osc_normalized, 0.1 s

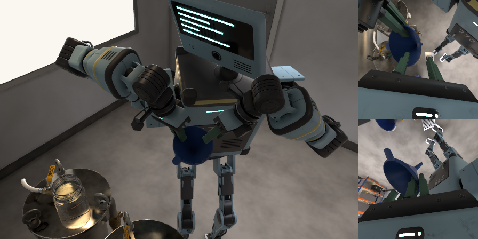R 318 -205 291, -10 38 -92, -81 -57 -15, 8. L 349 -116 309, -29 -46 -84, -54 80 -25, 45. Camera 952 -318 854, -78 13 -61, 14 99 3

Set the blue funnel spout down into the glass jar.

[-0.015, -0.044, 0.013, -0.027, -0.043, -0.076, 0.90, 0.047, 0.064, 0.087, 0.000, 0.000, 0.000, 0.18]
